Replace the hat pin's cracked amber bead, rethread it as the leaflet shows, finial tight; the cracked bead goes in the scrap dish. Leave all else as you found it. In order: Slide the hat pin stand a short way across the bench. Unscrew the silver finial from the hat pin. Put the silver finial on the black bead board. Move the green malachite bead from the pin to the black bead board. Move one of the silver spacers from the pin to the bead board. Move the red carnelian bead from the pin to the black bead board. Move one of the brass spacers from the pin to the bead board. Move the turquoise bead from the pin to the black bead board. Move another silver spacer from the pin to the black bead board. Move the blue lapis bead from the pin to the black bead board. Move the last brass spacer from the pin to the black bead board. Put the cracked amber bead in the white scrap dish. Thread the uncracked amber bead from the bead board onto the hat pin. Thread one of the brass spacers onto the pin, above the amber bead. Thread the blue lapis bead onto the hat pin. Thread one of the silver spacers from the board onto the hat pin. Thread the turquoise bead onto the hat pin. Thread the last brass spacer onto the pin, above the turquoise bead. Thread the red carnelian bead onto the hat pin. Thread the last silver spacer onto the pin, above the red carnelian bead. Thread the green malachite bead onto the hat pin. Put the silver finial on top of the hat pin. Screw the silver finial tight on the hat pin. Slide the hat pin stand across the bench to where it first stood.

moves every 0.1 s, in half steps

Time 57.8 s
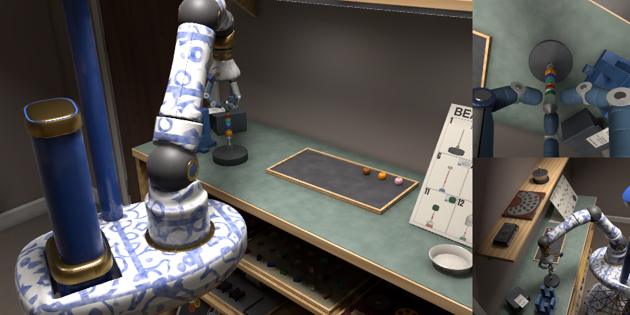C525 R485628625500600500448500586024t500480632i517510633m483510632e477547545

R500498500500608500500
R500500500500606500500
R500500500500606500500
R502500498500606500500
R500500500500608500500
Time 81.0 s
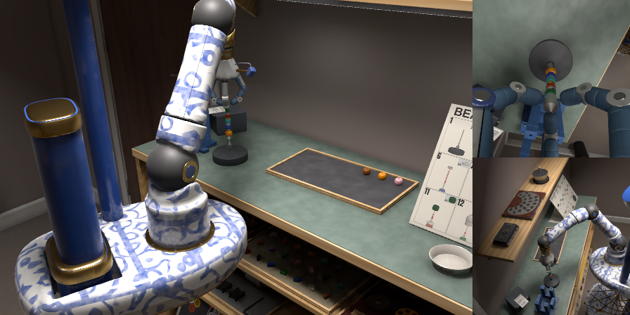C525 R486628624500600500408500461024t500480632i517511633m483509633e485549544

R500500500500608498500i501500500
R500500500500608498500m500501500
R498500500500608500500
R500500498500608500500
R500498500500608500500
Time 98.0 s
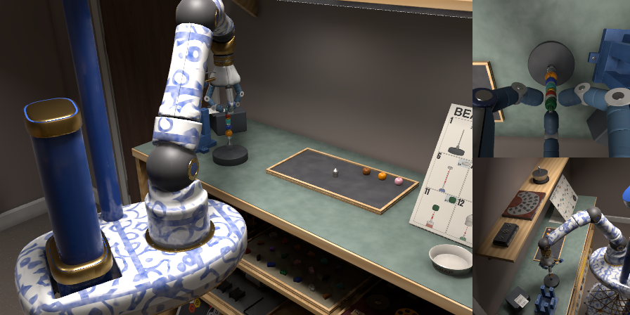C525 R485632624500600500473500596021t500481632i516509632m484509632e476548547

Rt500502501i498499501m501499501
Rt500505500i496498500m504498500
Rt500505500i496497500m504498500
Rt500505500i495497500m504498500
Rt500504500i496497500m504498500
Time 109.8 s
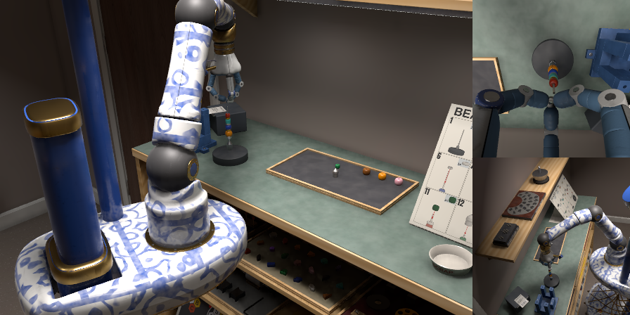C525 R488623623500600500473500596009t500488633i511506632m489506633e476546544

R564502452
R572518447
R574530445
R574538447
R572540447
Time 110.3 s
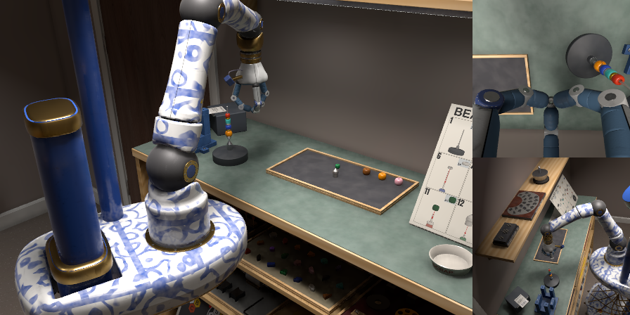C525 R507629609500600500474500596009t500488633i511506632m489506633e480543535

R572540447t500505497i494497497m507496496
R572540447i493497496m507495495
R570540449t500506496i492496495m508495494
R570540449t500505497i494497496m507495495
R572540447t500504497m506496496
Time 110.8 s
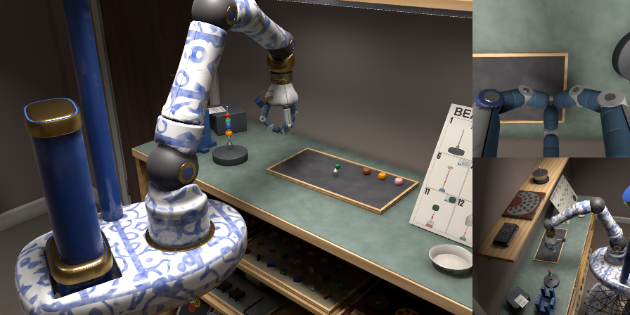C525 R527641595499600500474500596009t500488633i510506632m489506633e487544532

R572540447t500505497m507495495
R570542447t500506496i493496495m508495494
R566550451
R557558456t500505496
R540570471t500506496
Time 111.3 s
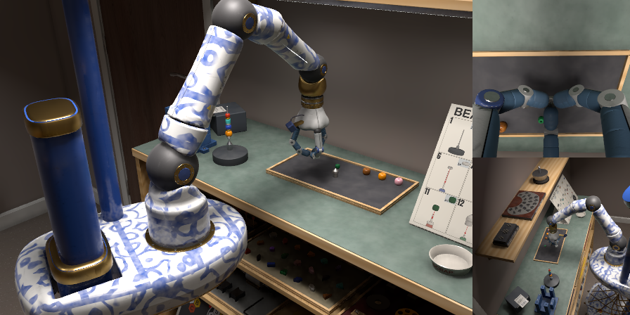C525 R546654581499600500474500596009t500488633i510506632m489506633e498549531

R521578483
R509566493
R502542500
R498520502
Rt500505496i494497496m507496495
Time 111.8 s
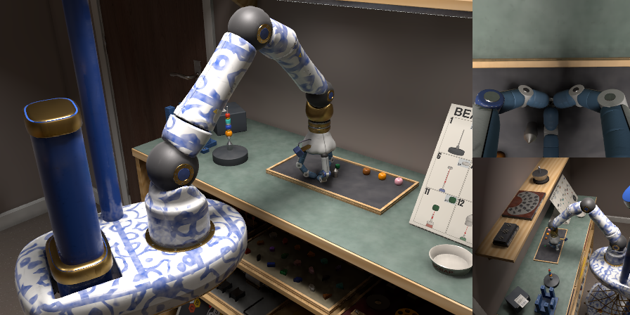C525 R549669579500600500474500596009t500488633i510506632m489506633e505554534

Rt500504497i495498497m506496496
hold
Rt500503498i496498498m504497497
R500500500t500501499i499499499m502499499
Rt500499500i501500500m499500500
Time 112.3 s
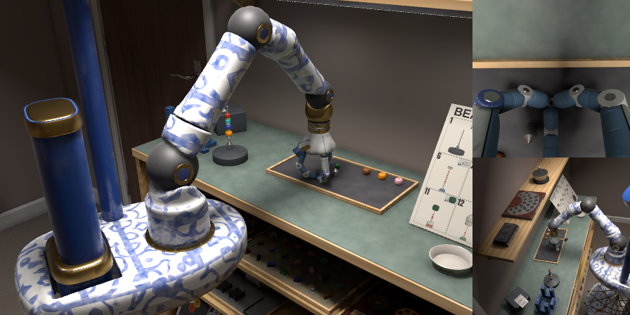C525 R549669579500600500474500596009t500488633i511505633m489506633e505554534

Rt500498500i501501500m499501500
Rt500498500i502501500m498501500
Rt500496500i504503500m496503500
R500496500t500494500i506504500m495503500
R500480500
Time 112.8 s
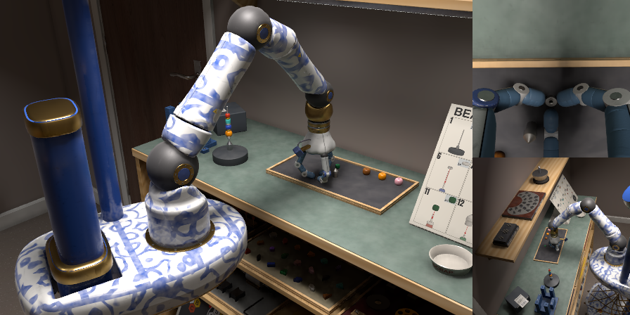C525 R549668579500600500474500596020t500482633i515509632m484509633e505554534

R498460500
R490436505
R479420517
R460426531
R443440544
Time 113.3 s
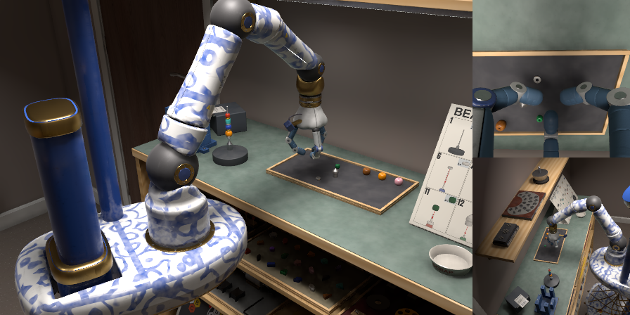C525 R542650584500600500474500596024t500480633i517510633m483510633e496547531

R432450549
R428454551
R426454553
R428456555
R428456555
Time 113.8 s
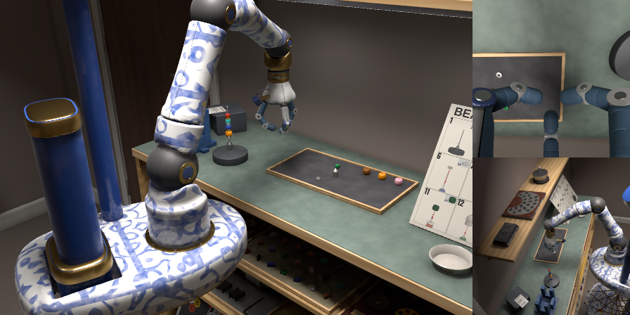C525 R522637599500600500474500596024t500480633i517510633m483510633e486544532

R428456553
R428456553
R426456553
R426458553
R426464555
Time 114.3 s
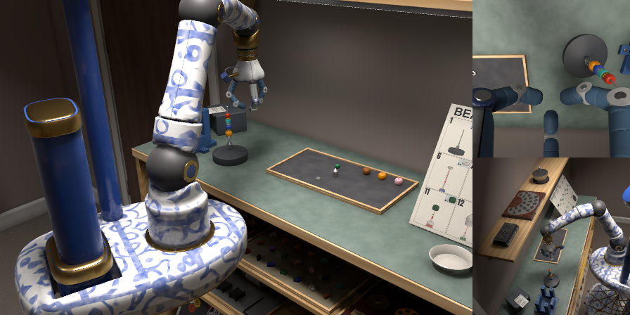C525 R501625613500600500474500596024t500480633i517510633m483510633e479543536

R426478555
R428490553
R443498542
R464502527
R483504513
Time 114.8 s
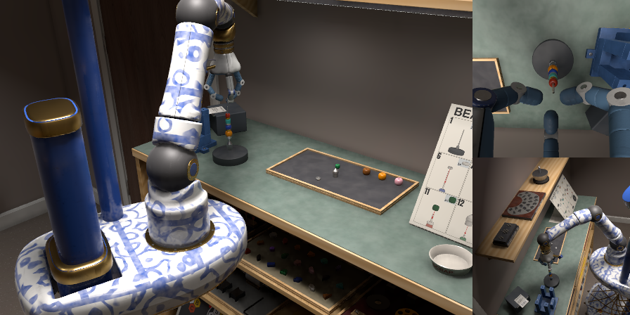C525 R486623624500600499474501596024t500480633i517510633m483510633e477547545

hold
hold
hold
hold
R500512500
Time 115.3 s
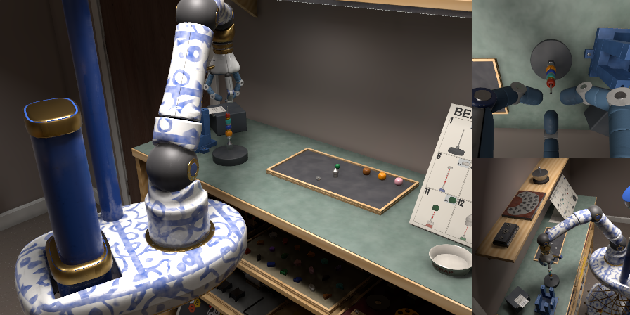C525 R485624625500600500474500596024t500480633i517510633m483510633e476547545

R500528500
R502544500
R502550498
R500542498
R500530500
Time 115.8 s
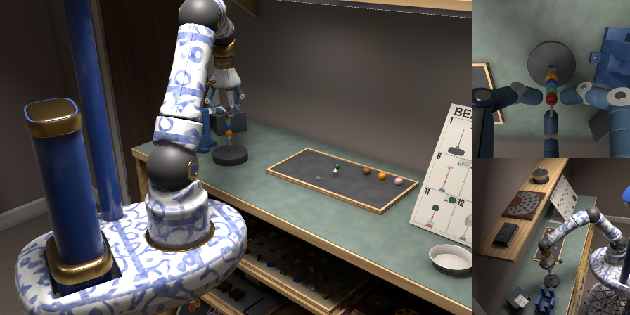C525 R486635625500600500474500596024t500480633i517510633m483510633e478548547

R500516500
hold
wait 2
R500500500
Rt500506500i496498500m505497500
hold
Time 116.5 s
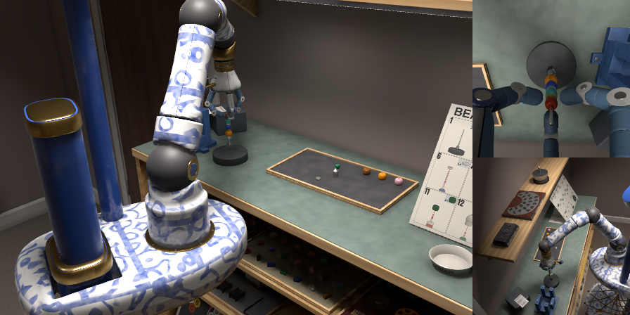C525 R486637625500600500474500596023t500480633i517510633m483510633e478549547

Rt500505500i496498500m505497500
Rt500504500i496497500m505497500
Rt500504500i496497500m505497500
Rt500499500i496497500m500500499
Rt500501498i498499498m503498497
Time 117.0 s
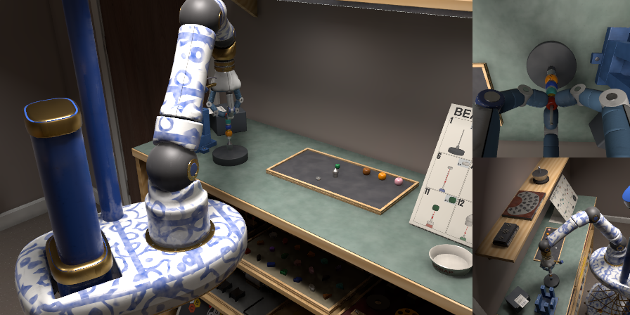C525 R486636625500600500474500596011t500487633i512506633m489506634e478549547

Rt500505496i494497495m508496494
Rt500507496i493497494m509495494
hold
Rt500505497
hold
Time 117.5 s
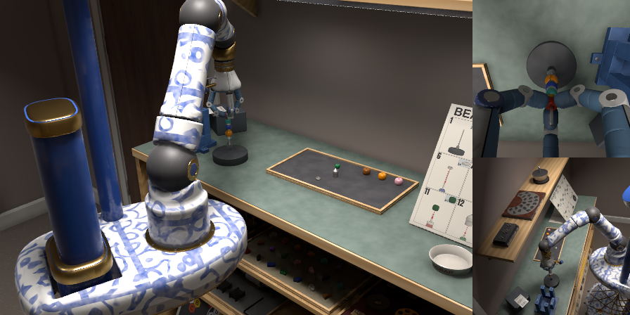C525 R486637625500600500474500596009t500488632i511506632m489505632e478549547

Ri494496496
hold
hold
R500478500
R500454500
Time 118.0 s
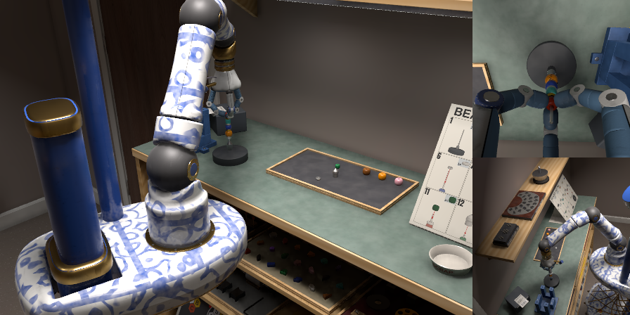C525 R486635625500600500474500596009t500488632i511506632m489505632e478548547

R498440498
R504438496t500505496i492496494m509496494
R531456484t500505497i493496495m508496495
R562484470i492496495
R581508460i493496495
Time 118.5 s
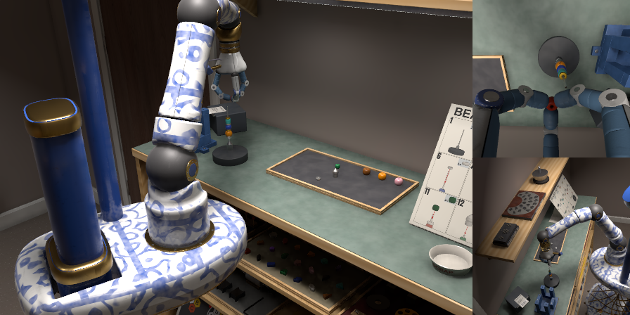C525 R493623621500600500474500596008t500488632i511506632m489506632e478546542

R587526456
R585538456e519498487
R585544458
R583546458i492496494m509496494
R585548456t500506496i491495493m510495493
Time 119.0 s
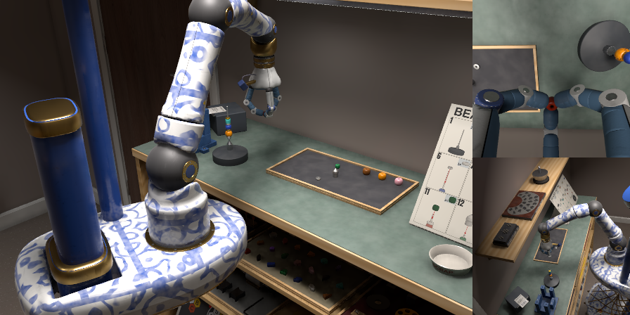C525 R516633609499600500474500596008t500488632i511506632m490506632e485546538

R585548456t500505497i492496495m509496495
R583544458i493496495m508496495
R583544458t500506497i492495494m509495494
R583548458t500505497i493496495m508496495
R579554460
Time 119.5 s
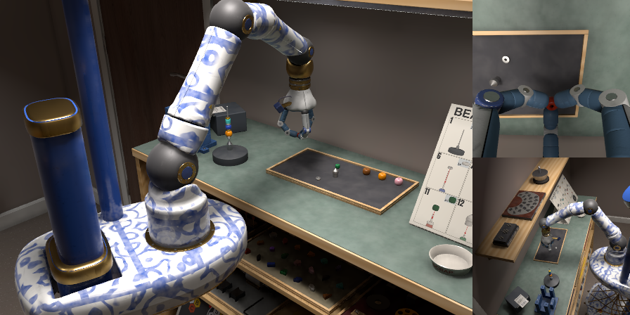C525 R540646598499600500474500596008t500488632i511506632m490505633e496551538

R573560465t500506496i492495494m509496494
R552572476i490495493m510495493
R527582484t500507495m511495492
R511570493i490494493
R502550498t500507496
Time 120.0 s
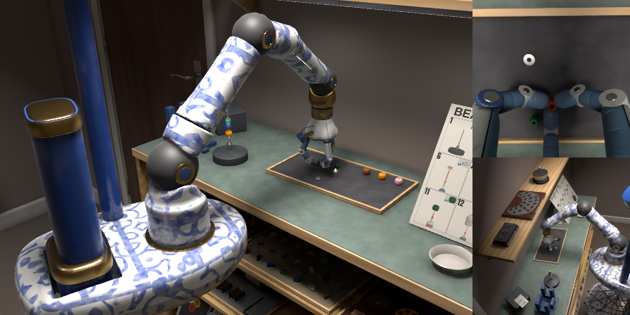C525 R553666591499600500474500596008t500488632i511506632m490505632e507559540

R498524500
R498506500t500504498i493496495m507496495
hold
hold
R500500500500498500500t500502499i496498498m504498498
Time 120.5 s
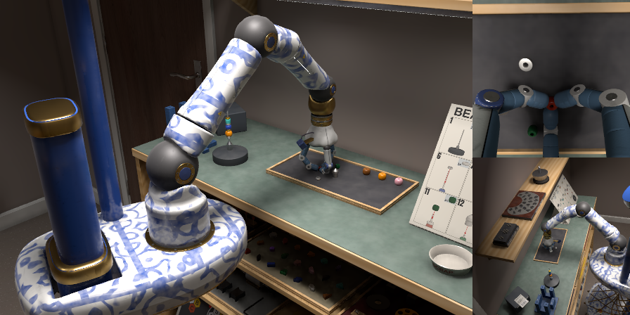C525 R552669591500600500474500597008t500488632i511506632m490505632e508560541

Rt500500499i499500500m501500500
Rt500499500i501500500m499501500
Rt500499499i501501499
Rt500498499i502501499m498501499
R500496500t500497500i502501500
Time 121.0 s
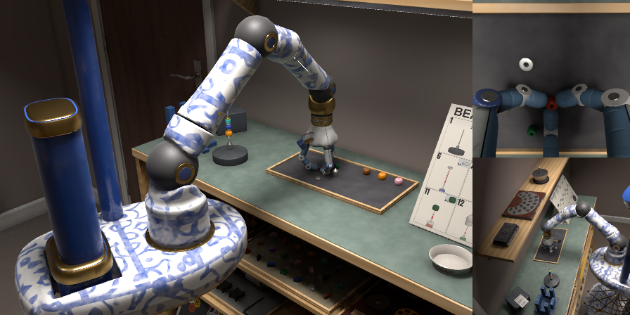C525 R553669591500600500473500596013t500486632i513507632m488506633e508560541

R500480500t500494500i505503500m494504499
R498460502i503502500m495503500
R490438505t500497500i502502500
R479422511
R458426521
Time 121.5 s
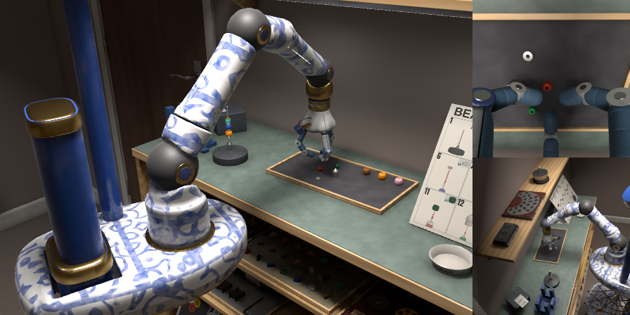C525 R550656593500600500473500596023t500480632i517510632m483510632e503555538

R440438530
R429448535
R425452537
R423454539
R421454538
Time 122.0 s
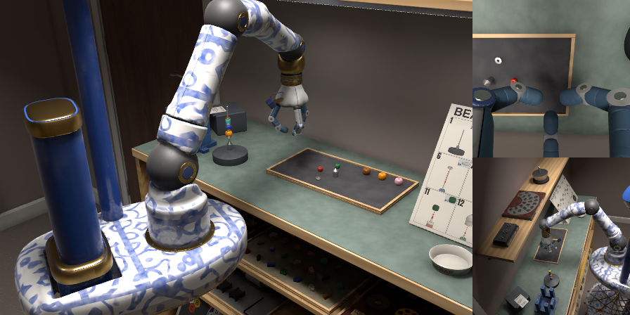C525 R531641602500600500473500596024t500480632i517510632m483510632e491548537

R423456539
R423454539
R423454539
R421456540
R421460540500500500500
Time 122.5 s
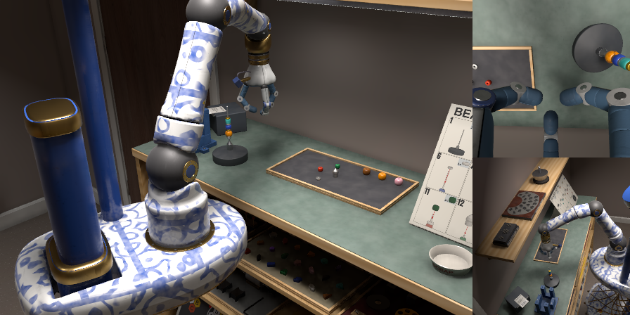C525 R509628613500600500473500596024t500480632i517510632m483510632e482545539

R421462540
R421476538
R423492537
R440500532
R460502521
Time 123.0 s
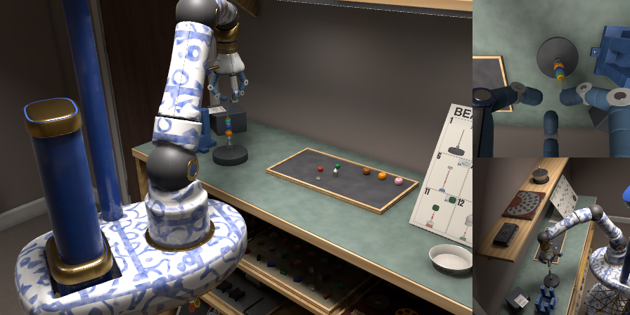C525 R488623623501600500473501596024t500480632i517510632m483510632e476546544

R481502509
hold
hold
hold
R500516500m501500500
R500532500
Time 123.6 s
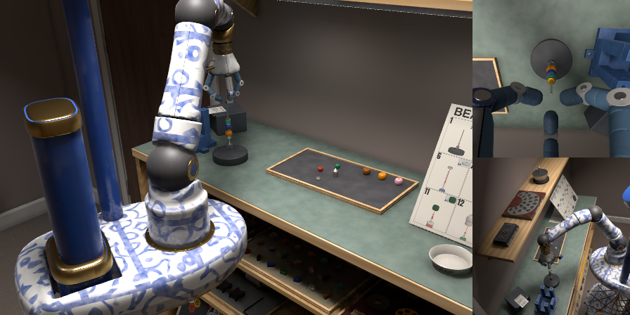C525 R486625624500600500473500596024t500480632i517510632m483510632e476547545

R500548500
R500556500
R500548498
R500534498
R500518498
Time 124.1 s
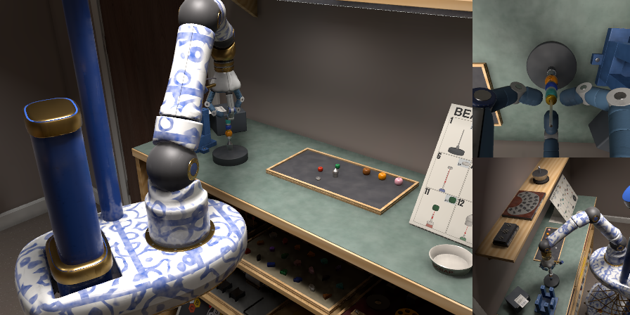C525 R486638625500600500473500596023t500480632i517510632m483510632e477549548

hold
R500498500
hold
hold
hold
Rt500505500i496498500m504498500
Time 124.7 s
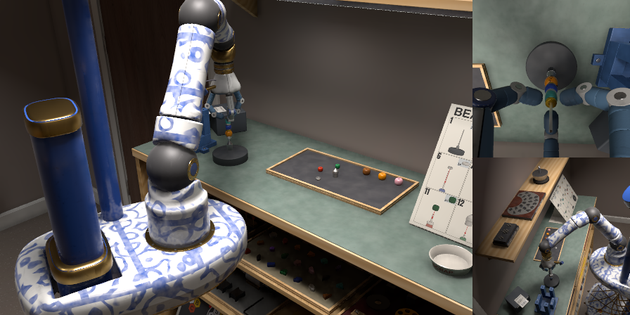C525 R486638625500600500473500596023t500480632i517510632m483510632e477549548

hold
Ri496497500m504498500
Rt500504500i496497500m504497500
Ri496497500m504497500
Rt500504500i496498500m504497500
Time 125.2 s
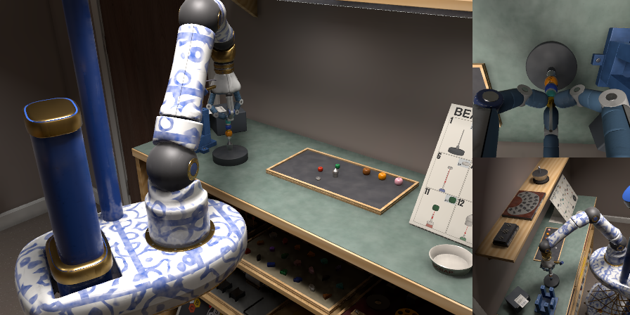C525 R486638625500600500473500596009t500487632i511506632m489506633e477549548

Rt500504500i496498500m500501500
Rt500500499i498499498m502499498
Rt500502498i496497496m505497496
Rm506496496
hold
